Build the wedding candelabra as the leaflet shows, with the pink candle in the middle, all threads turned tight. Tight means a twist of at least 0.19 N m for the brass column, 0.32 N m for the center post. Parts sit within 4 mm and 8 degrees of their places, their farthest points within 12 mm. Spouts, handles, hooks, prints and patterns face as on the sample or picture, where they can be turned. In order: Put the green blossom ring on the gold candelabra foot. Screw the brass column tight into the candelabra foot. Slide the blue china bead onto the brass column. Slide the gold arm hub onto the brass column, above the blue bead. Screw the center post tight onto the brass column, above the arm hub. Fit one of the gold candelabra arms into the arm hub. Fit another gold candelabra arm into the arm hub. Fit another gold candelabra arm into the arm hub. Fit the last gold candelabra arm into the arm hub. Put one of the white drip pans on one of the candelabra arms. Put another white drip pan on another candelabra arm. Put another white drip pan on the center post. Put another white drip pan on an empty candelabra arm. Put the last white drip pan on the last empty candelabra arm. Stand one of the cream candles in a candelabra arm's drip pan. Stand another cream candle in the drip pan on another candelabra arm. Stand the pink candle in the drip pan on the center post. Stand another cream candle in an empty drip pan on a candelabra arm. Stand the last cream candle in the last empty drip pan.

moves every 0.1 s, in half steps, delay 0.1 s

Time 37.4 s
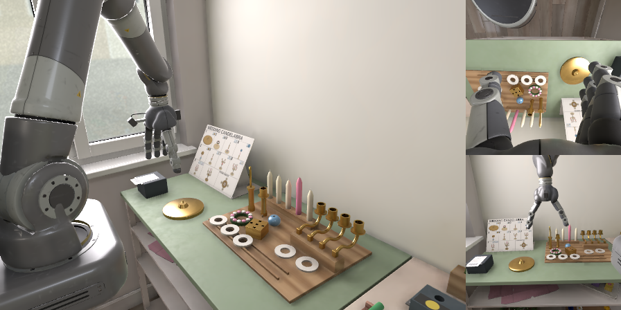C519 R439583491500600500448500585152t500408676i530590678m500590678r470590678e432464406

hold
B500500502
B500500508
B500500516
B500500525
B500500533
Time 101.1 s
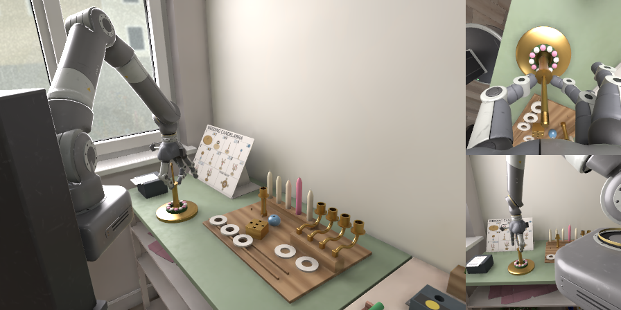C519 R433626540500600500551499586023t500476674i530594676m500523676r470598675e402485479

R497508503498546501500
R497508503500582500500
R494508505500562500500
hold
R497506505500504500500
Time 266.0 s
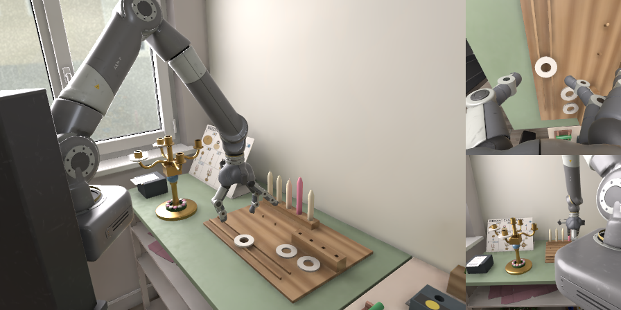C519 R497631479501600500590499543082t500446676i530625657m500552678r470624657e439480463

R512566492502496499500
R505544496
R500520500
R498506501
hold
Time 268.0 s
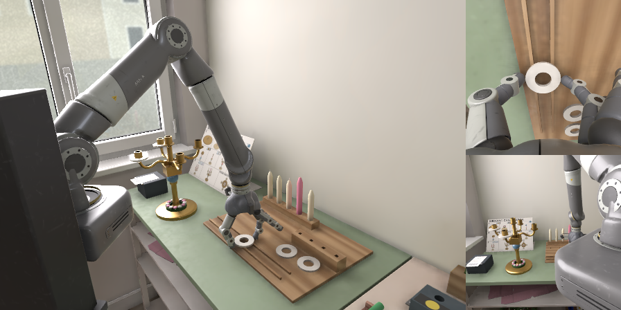C519 R500652477502600501589498545068t500453676i530625657m500544678r470624657e456495467

Rt500505500m500495500
Rt500501500m500499500
Rt500503499i500499501m500494499r500499501
Rt500507499i500494505m500488498r500496504
Rt500510498i500493506m500484496r500492506
Ri500492506m500485497r500492507
Rt500511498i500492506m500485497r500492506
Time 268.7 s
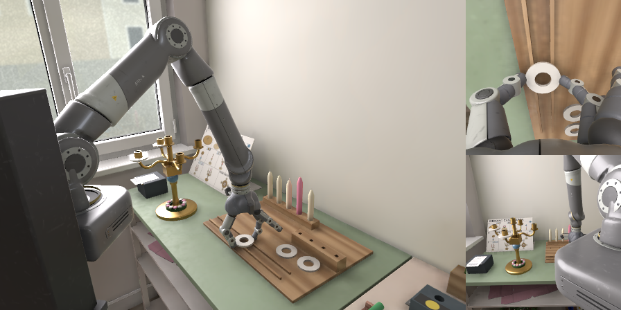C519 R500652477502600501589498545060t500456676i530620661m500540678r470620661e456495467

Ri500492506r500492506
Ri500492505r500492505
Ri500492505r500492505
R500496500i500492505r500492505
R500482500i500492505r500492504
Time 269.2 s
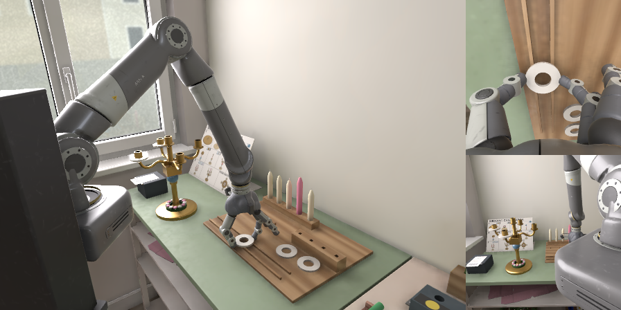C519 R500652477502600501589498545059t500457676i530608669m500539678r470608670e456495467

R498464501i500492504
R489440509i500493504r500496502
R480420520i500494503r500495502
R469412532
R460414537
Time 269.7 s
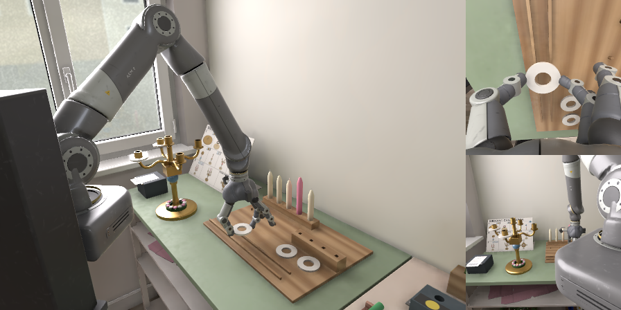C519 R498640480502600501589497545059t500457676i530597676m500539678r470598675e447486465

R456418543
R452422549
R451426550
R451426550
R450426549
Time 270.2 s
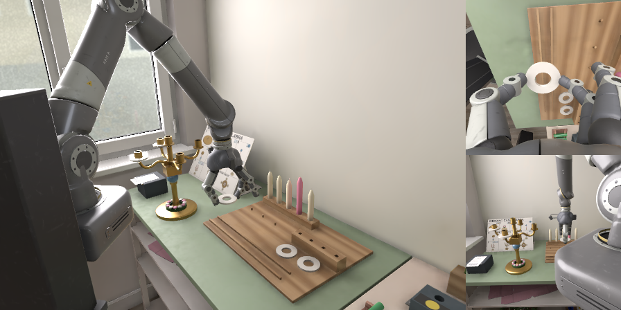C519 R485617492502600501589497545058t500457676i530595676m500539678r470595676e426473461

R450426549
R449426551
R449424551
R451426550
R451426550
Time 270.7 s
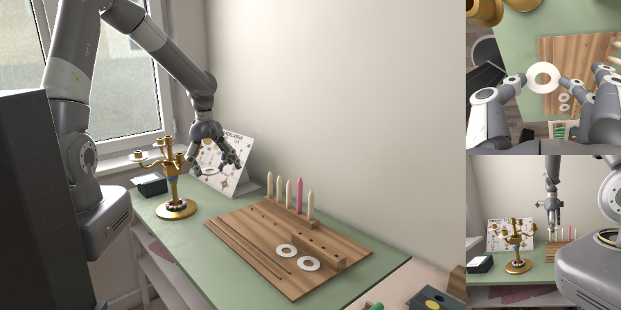C519 R471596505502600501589498545058t500457676i530595676m500539678r470595676e412466453

R451426550
R449428551
R446432554
R442438558
R438448563
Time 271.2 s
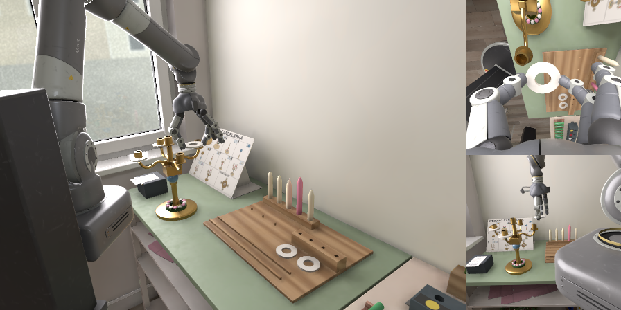C519 R457576519502600501589498545058t500457675i530595676m500539678r470595676e405462446

R433460566e473508521
R430476568
R429492571
R435510566
R445524555
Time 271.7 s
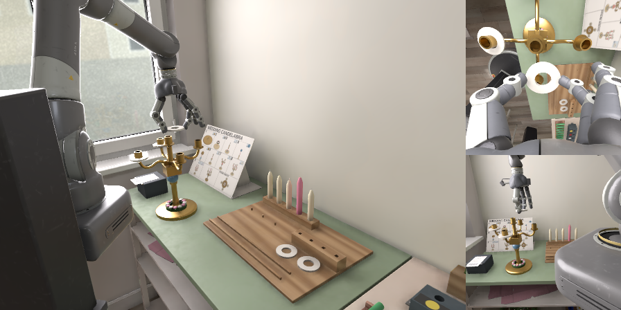C519 R439566538502600501589498545058t500457675i530595676m500539678r470595676e399465452

R468530533
R489528512
R500518500
R502506499
hold
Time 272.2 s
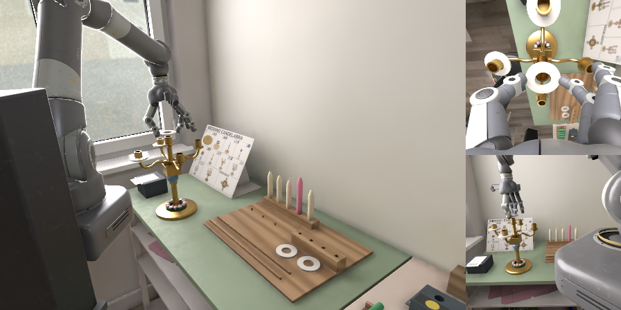C519 R431573546502600500589498545058t500457675i530595676m500539678r470595676e396469459

hold
hold
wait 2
R499510498
R499518498
R499518498
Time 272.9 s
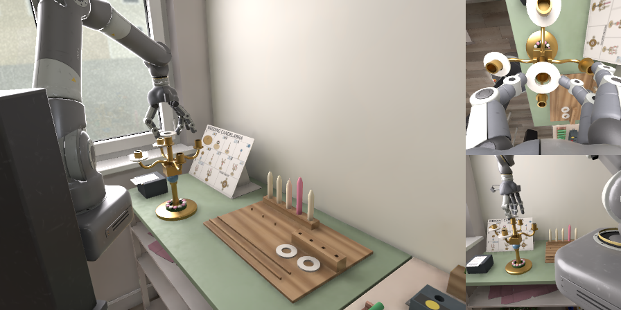C519 R431575546502600501589498545058t500457675i530595676m500539678r470595676e396469459

R500514500
R502508499
hold
hold
R500512500
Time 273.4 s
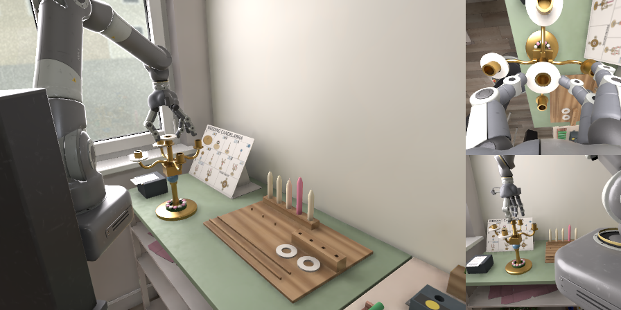C519 R431577545502600501589498545058t500457675i530595676m500539678r470595676e396470460

R500526500
R500528500
R500520500t500508499m500489498
R500510500t500503500m500496500
R500502500t500499500m500501500
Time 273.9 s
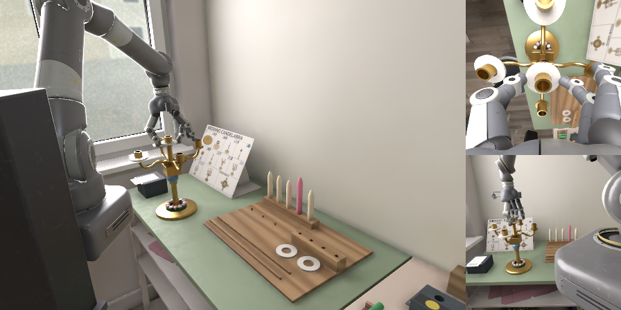C519 R431583545502600501589498545058t500457676i530595676m500539678r470595676e396471462

Rt500498500m500502500
Rt500497500m500503500
Rt500496500m500504500
Rt500491500i500515492m500509500r500514493
Rt500493500i500519489r500520489
Ri500518489r500519488
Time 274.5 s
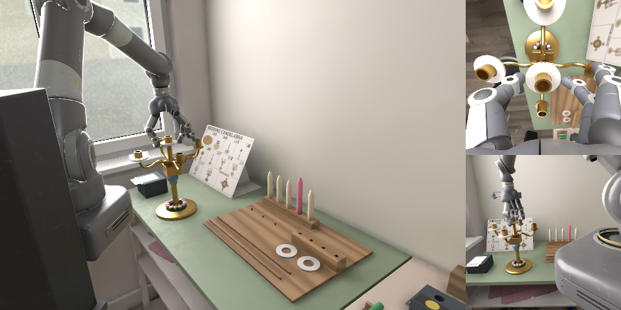C519 R431583545502600501589498545070t500452676i530598675m500545678r470598675e396471462

Ri500515489r500515489
Ri500512491r500511492
Rr500507494
Ri500504496r500503497
Rr500502498
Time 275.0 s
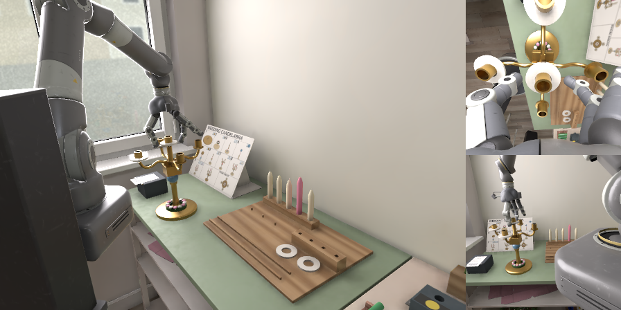C519 R431583545502600501589498545079t500448676i530623658m500550678r470623659e396471462

Ri500502498r500505496
R500498500
R500486500r500503497
R500472500
R502458499
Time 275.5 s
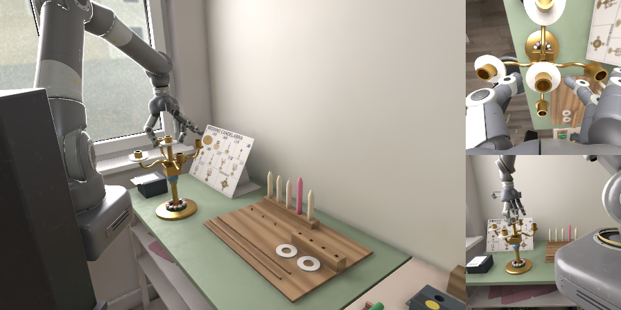C519 R431582546502600501589498545079t500448676i530623659m500550678r470625657e396471462

R502452499
R500460500
R500472500
R500486500
hold
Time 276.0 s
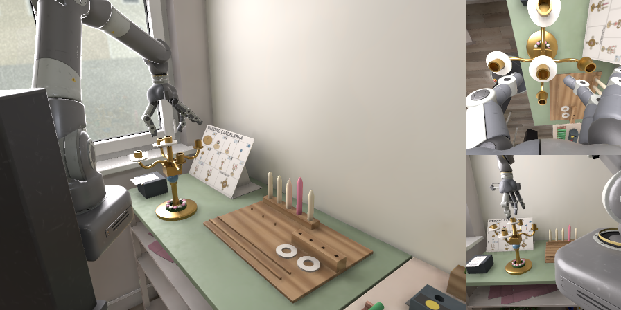C519 R431571545502600501589498545079t500448676i530623659m500550678r470625657e396468458

hold
hold
Rt500494502m500506501
Rt500480504m500519503
Rt500468502m500531502
Rt500471499m500532498
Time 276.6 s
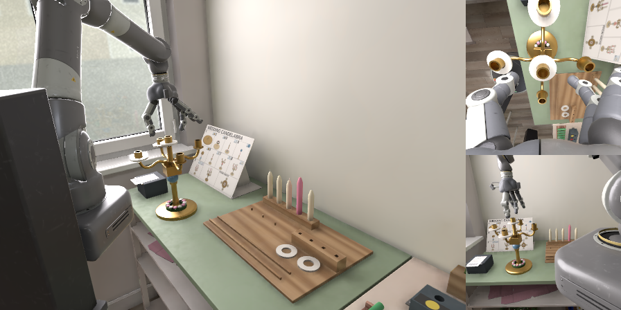C519 R431571545502600501589498545105t500435679i530623659m500563681r470625657e396468458

Rt500478497m500521497
Rt500488497
hold
hold
R515500487500494500500t500502499i500502498m500496500
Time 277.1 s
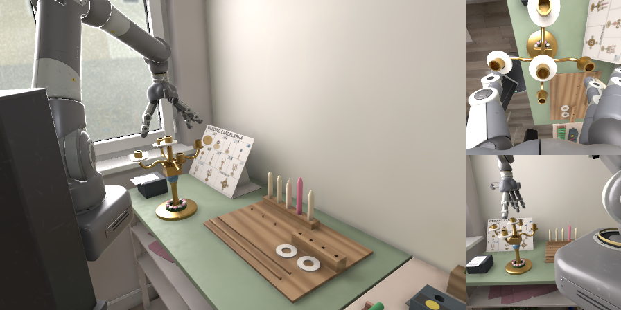C519 R431571545502600501589498545152t500409676i530623659m500591678r470625657e396468458

R535500473500488500500t500511500m500488500
R557498456500484500500t500511500m500489500
R572498443500478500500t500510499i500502498m500490499
R580502437500474500500t500508499m500490499
R581506435498474501500t500507500m500489500
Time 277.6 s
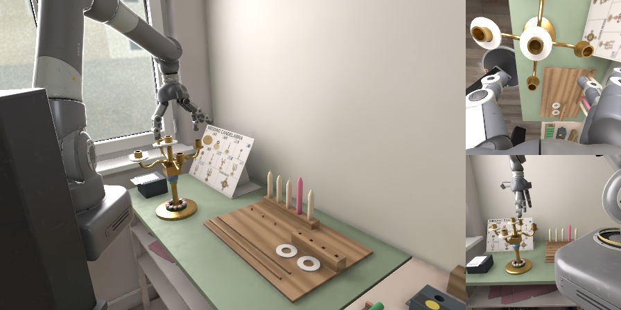C519 R444571535502600501581498558131t500421676i530622660m500576678r470625657e401465453

R581514435498474501500t500506500m500488500
R578524438497474500500t500507500m500488500
R577532439499476498500t500507500m500488500
R574540442500478500500t500508499m500488500
R570550443500478500500t500508499m500488500
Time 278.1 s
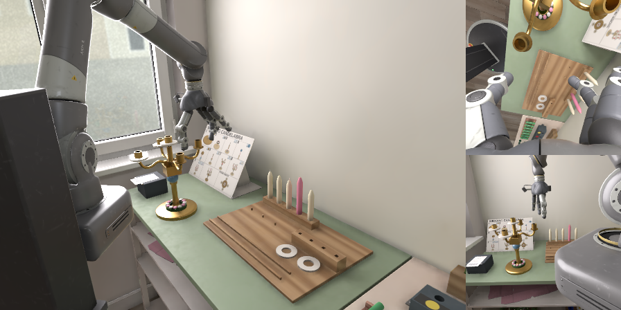C519 R466577517501600501564499576103t500431676i530622660m500557678r470625657e410463448

R568556444499478498500t500509500m500489496
R566558448499480498500t500509500m500495500
R566562448498480501500t500510500m500496497e536520527
R566562448500480500500t500510500m500498498
R564562448499480498500t500510499
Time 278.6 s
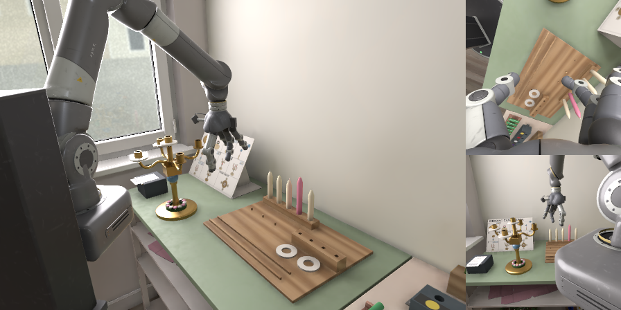C519 R485593503500600500547500588077t500444676i530622660m500544675r470625657e420467452

R564562448499478498500t500501500m500498499
R565562450500478500500t500503500i500502498m500494499r500497503
R565562450500480500500t500504498i500503497m500501500r500500501
R565562447500480500500t500505500i500502498m500496500r500498502
R564562448502480499500t500503498i500504496m500503500r500500499
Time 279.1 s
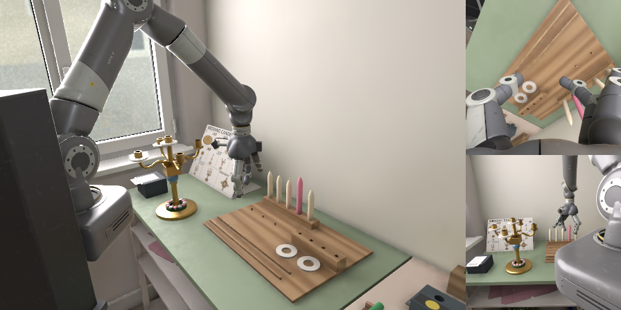C519 R503611488499600499528501596067t500451675i530621660m500541674r470624657e435474457

R566562448500480497500t500502497i500505496m500503500r500501499
R565562450499480498500r500503497
R565562450500480500500
R564562448502480499500i500501499
R562564449502480499500
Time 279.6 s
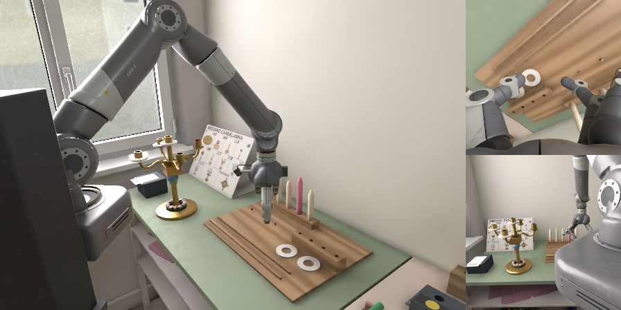C519 R521628474499600499509501600066t500454672i530625657m500544674r470622659e455485457

R554564456500482497500
R547562462499486498500
R532548475499490498500
R515532487
R505516496502498499500
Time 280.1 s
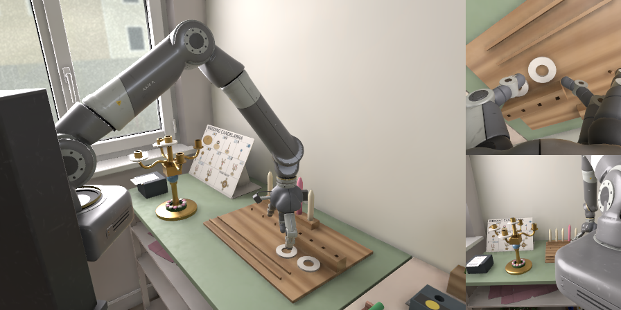C519 R533644464500600498495502600066t500454672i530625657m500544674r470622659e471498453

hold
hold
hold
hold
R500514500
R498528501
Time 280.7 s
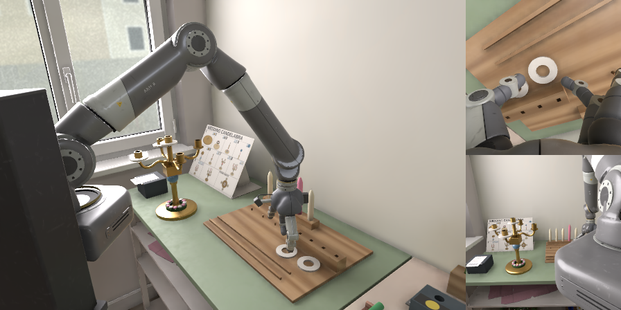C519 R534645464500600499494501600066t500454672i530625657m500544674r470622659e472500452

R498532501
R500528500
R499524498
R500520500
R500512500
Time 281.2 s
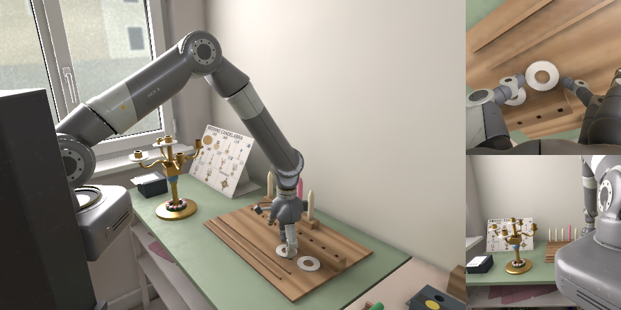C519 R533653464500600499494501600066t500454672i530625657m500544674r470622659e475505453

Rm500501501
hold
hold
R500510500t500504493m500495493r500502498
R500514500t500505492
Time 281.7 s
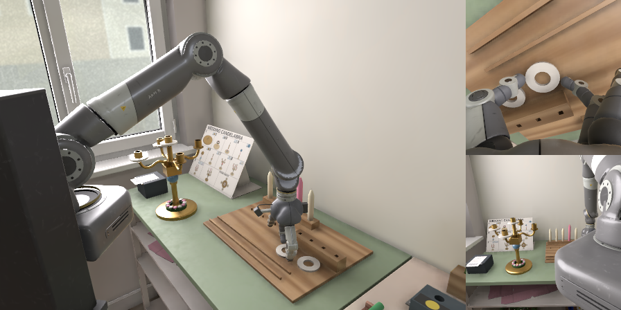C519 R533654464500600499494501600066t500454671i530625657m500543673r470622659e476505453

R500514500t500505495m500499500
R498510501t500504501i500497502m500495501r500502498
R498508501i500496503m500495501r500501499
Rt500503501i500495504r500500499
Rt500504500m500495499r500501499
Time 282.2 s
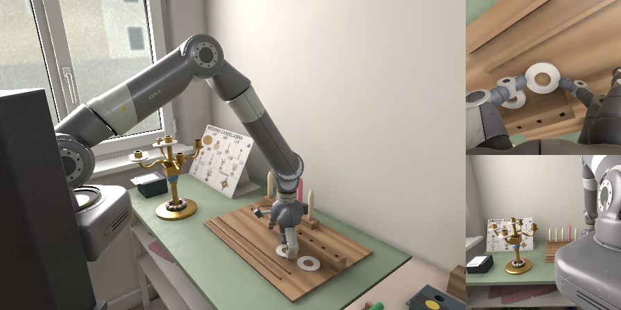C519 R534655464500600499494501600058t500458667i530621660m500538669r470620661e476506453

R497510503t500505499i500497503m500495498r500501499
R497506503e498504507
R497504503
R498502501
hold
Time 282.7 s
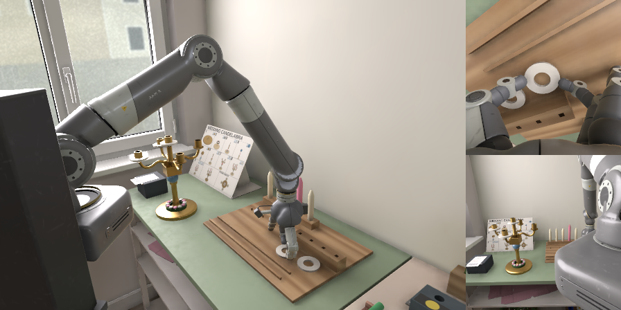C519 R533655464500600498494502600056t500458666i530618663m500537667r470617664e475506455

hold
R498500501
hold
Rt500503498m500496499
R497500500t500503499m500496499
Rt500503498i500499500m500495498r500503498
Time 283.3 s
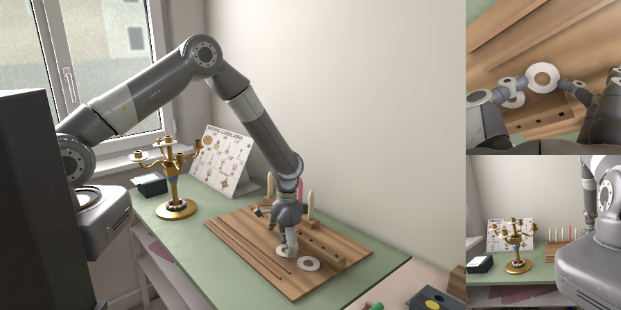C519 R533655464500600499494501600051t500461665i530618663m500535667r470617664e476506454

R500498500t500504499i500499501m500494498r500502498
Rt500505498i500497502m500493497
Rt500506498m500491497r500499500
Rt500507497i500499501m500490496r500496503
Ri500498501r500495504
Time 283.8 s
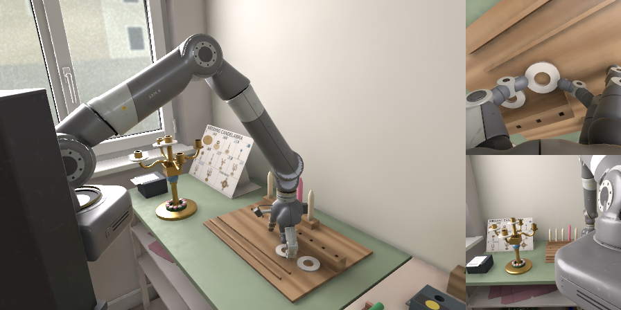C519 R533654464500600499494501600052t500461665i530614665m500536666r470617663e475506454

Rt500508497i500498501m500488496r500495503
R498490501i500499500m500488495r500496502
R497472503t500509496i500498501m500487495r500498501
R487448516t500510496m500486495r500499501
R472430535t500511496i500497502m500485495r500499501
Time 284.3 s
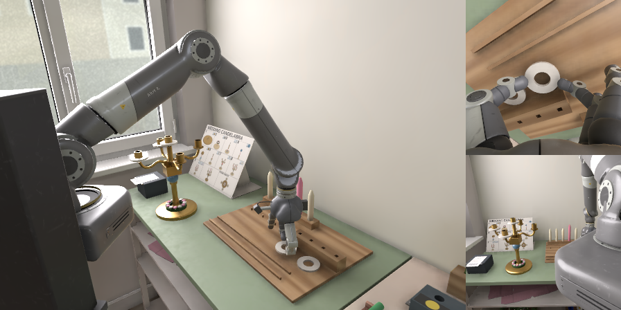C519 R533650465500600499494501600052t500461664i530612666m500536666r470611667e474504454

R461424552m500484494r500498502
R454424560
R450426564t500513495i500498502m500482493r500498502
R448428566498500501500
R448428566t500514494i500497502m500480492r500499500
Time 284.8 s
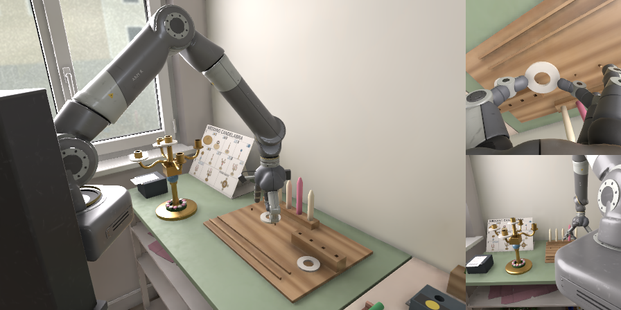C519 R521629480501600499494501600052t500461664i530610668m500536666r470610669e459489457

R450428567
R450430564t500515494m500479492
R450430564t500516494i500498501m500478491r500497502
R450430567
R446432570498500501500t500517493i500498501m500476490r500496502
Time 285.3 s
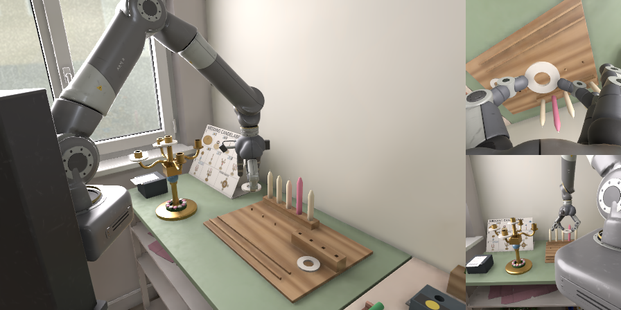C519 R507610498500600499494501600052t500461664i530606671m500536666r470607670e442479459

R445436571
R443442572t500518492i500497501m500474489r500498501
R443446575
R440452578t500519492i500498501m500473488r500498501e462498517
R437460580
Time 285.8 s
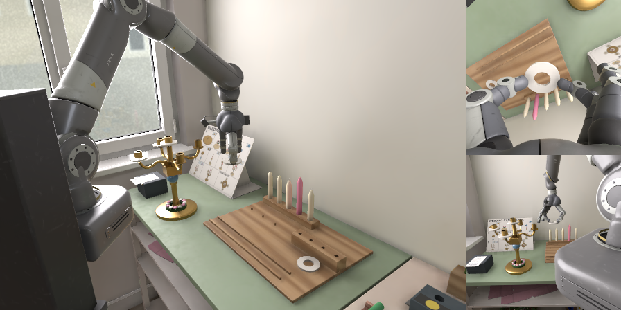C519 R491593518500600498495502600052t500461664i530602672m500536666r470603672e430474460

R437464583t500520491i500498501m500471487r500497501
R437468583
R435470584t500521490i500497502m500469486r500498501
R437472583
R435472584t500523490i500498501m500468485r500498501
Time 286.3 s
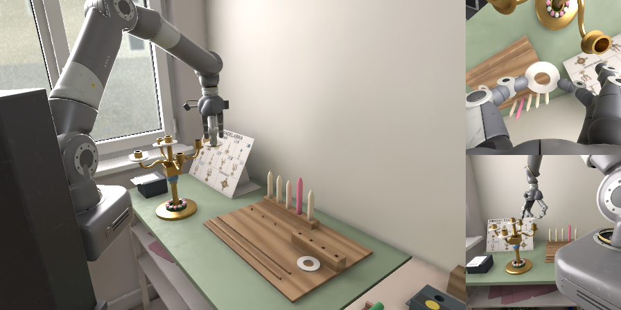C519 R473583541500600498494502600052t500461664i530600674m500536666r470600673e422476467

R436476582
R439488579t500524489i500498501m500466484r500498502
R454504560
R476520531500500500500t500525489i500497501m500465483r500497502
R494520508
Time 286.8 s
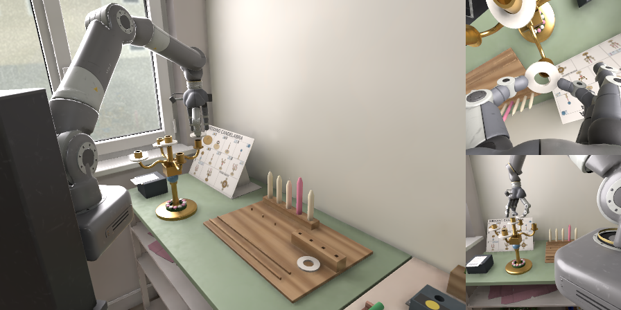C519 R458581561500600497494503600052t500461664i530597675m500536666r470598675e417484476

R498512501
hold
hold
hold
hold
hold
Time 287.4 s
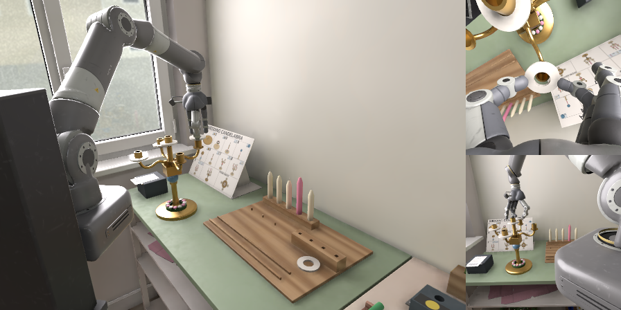C519 R458583561500600497495503600051t500461665i530595676m500536666r470596676e417485478

R500510500
R501518502498500501500
R500518500
R500514500
R499508498
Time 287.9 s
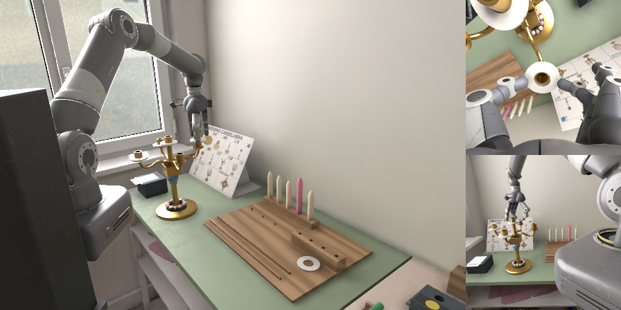C519 R458586561499600497495503600051t500461665i530595676m500536666r470596676e417487479

hold
hold
hold
R500512500
R500526500
R500528500
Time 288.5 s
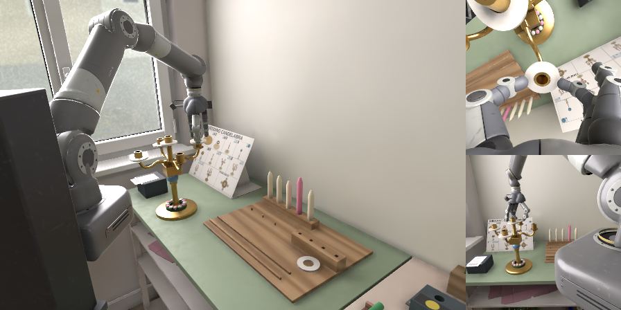C519 R458588561499600497495503600051t500461665i530595676m500536666r470596676e417487479

R502520499t500519492m500473489r500499500
R500510497t500507498m500490497
Rt500499501m500501501r500501500
Rt500498504m500502504r500501500
Rt500497505m500504506
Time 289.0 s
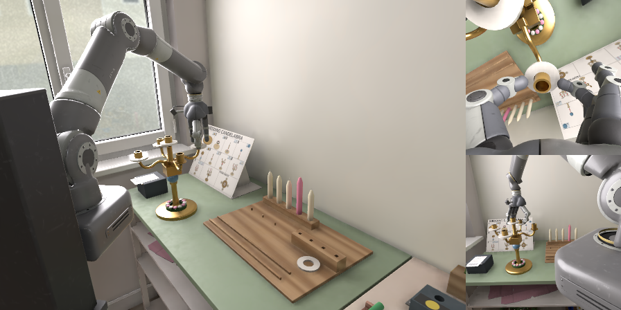C519 R458593561499600497495503600052t500461665i530595676m500536666r470595676e418488480

Rt500496507m500505508
Rt500488510i500513493m500512510r500514492
Rt500488508i500520489m500513508r500517490
Rt500492504i500517490m500507503r500516490
Rt500498500i500516489r500515489
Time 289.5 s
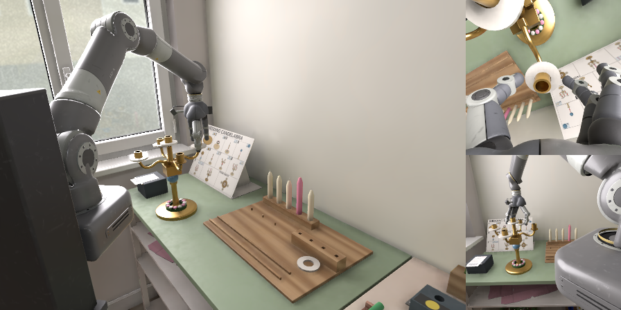C519 R458593561499600497494503600078t500449676i530606670m500550679r470607670e418488480

Rt500501499m500499499r500512491
Rt500502499i500508494m500499499r500509493
Ri500504496
Ri500502498
hold
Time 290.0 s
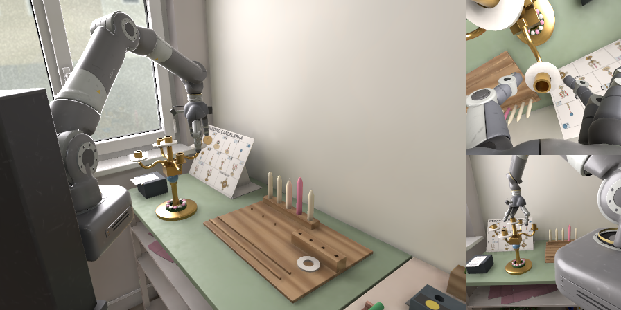C519 R458593561499600497495503600079t500447676i530623658m500550678r470624658e418488480

hold
R500480500
R500456500
R505434496r500500499
R510428487500498500500t500504499m500496499
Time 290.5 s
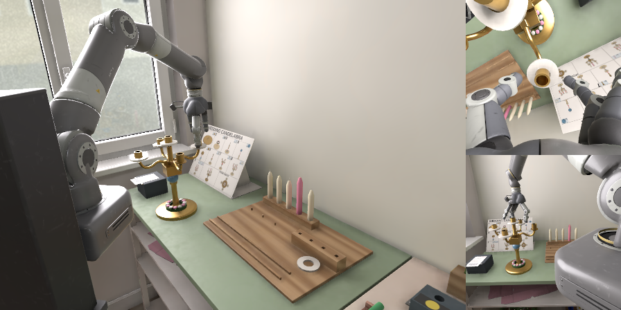C519 R458586561500600497494503600079t500448676i530624657m500550678r470624657e417487479

R531444460500492500500t500505498m500495498
R552468432500486500500t500505497m500495497
R564486418500486500500t500503500m500493498r500504496e515464456
R566494417500486500500t500509500i500495505m500485496r500502498e514470459
R562504418498484501500t500503500i500500501m500497500r500505495
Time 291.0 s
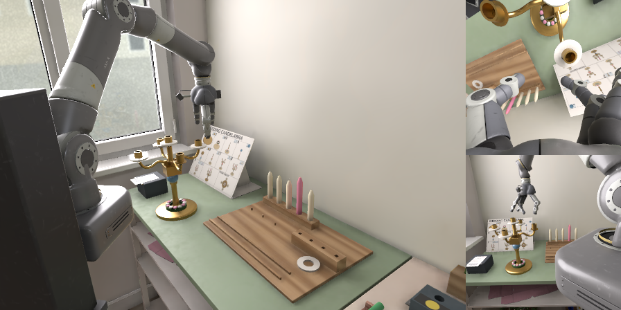C519 R470575546500600498485502599065t500453674i530624657m500542675r470619662e420477469

R563510417498484501500t500506498i500495504m500494499r500503498
R564518418499486498500t500497497i500502498m500508500r500509492
R561526421499486498500t500496498i500503497r500505496
R558534424500486500500m500507500r500503497
R560542425500488500500
